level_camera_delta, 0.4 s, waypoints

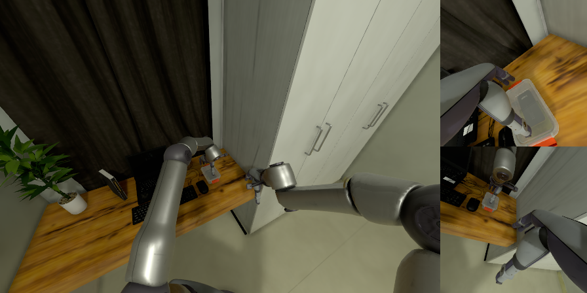R 150 563 419, 0 100 0, -16 0 99, 106, tips 16 -12 136, 28 115 137, 6 116 138, -18 116 134. L -76 728 716, 1 100 -1, 49 -1 -87, 106, tips 17 12 136, 28 -115 137, 5 -116 138, -18 -116 134. Camera 803, 0 61 80, 100 0 0

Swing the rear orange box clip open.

L504524497500500500500t500500500i500500500m500500500
